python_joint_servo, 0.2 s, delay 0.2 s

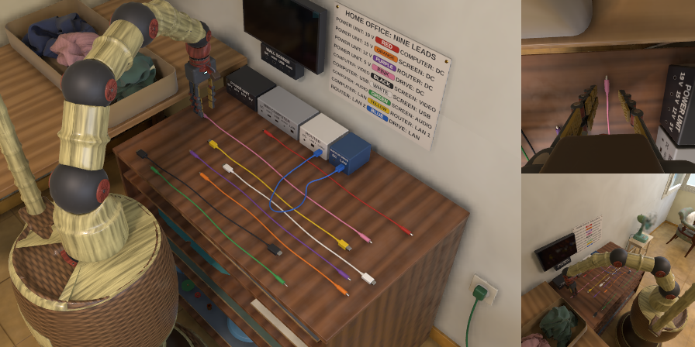R joints -30 34 42 54 0 50 -60, 640 346 748, 0 0 -100, 100 -1 0, 44. Torso joints 134. Base. Camera -301 -990 2063, 46 53 -71, 73 -68 -2
arm.servo_j([-0.516, 0.598, 0.725, 0.945, 0.001, 0.872, -1.048])
arm.gripper.move(0.044)
torso.move(0.134)
base.move(0.000, 0.000, 0.000)

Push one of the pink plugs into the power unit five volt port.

arm.servo_j([-0.521, 0.630, 0.733, 0.936, 0.000, 0.843, -1.026])
arm.gripper.move(0.021)
